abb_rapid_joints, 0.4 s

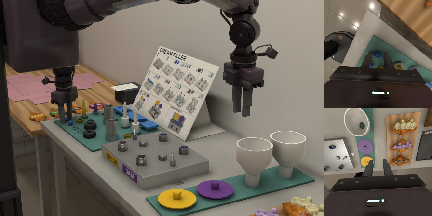R joints 121 60 -133 100 -72 12 126, 474 -359 1145, 0 0 -100, 1 -100 0, 28. L joints 66 79 -123 83 -33 1 36, 296 529 874, 0 0 -100, 87 50 0, 34. Torso joints 936. Base. Camera -366 -1400 1613, 47 82 -33, 87 -50 -1
T_ROB_R: MoveAbsJ [121.2,59.6,-133.2,99.6,-71.8,12.2,125.6], vmax, fine, tool0;
T_ROB_R: g_MoveTo 27.6;
T_ROB_L: MoveAbsJ [66.3,78.9,-123.3,82.8,-33.3,1.4,36.2], vmax, fine, tool0;
T_ROB_L: g_MoveTo 33.7;
Set_torso [935.9];
Set_base [0.0,0.0,0.0];

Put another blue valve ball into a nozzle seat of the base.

T_ROB_R: MoveAbsJ [121.1,59.5,-133.1,99.5,-71.8,12.2,125.6], vmax, fine, tool0;
T_ROB_L: MoveAbsJ [66.4,78.9,-123.2,82.8,-33.3,1.4,36.2], vmax, fine, tool0;
T_ROB_L: g_MoveTo 14.7;
